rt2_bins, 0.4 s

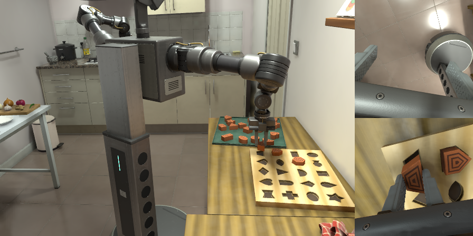R 231 -525 851, 0 0 -100, 50 -87 0, 26. L 371 517 1096, 0 0 -100, 0 -100 0, 110. Base. Camera -939 -1059 1433, 71 62 -34, 65 -76 -5

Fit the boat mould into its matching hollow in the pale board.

0 127 128 119 128 128 129 216 128 128 128 128 128 128 0 128 128 128
